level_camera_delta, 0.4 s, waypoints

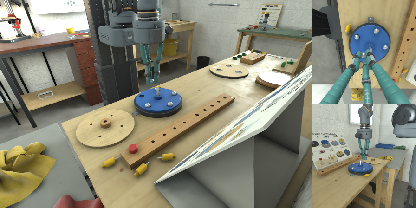R -23 256 569, 1 100 -1, 99 -1 -12, 18. Base. Camera 1213, -1 54 84, 100 3 0

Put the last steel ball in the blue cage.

R458548502500500501492
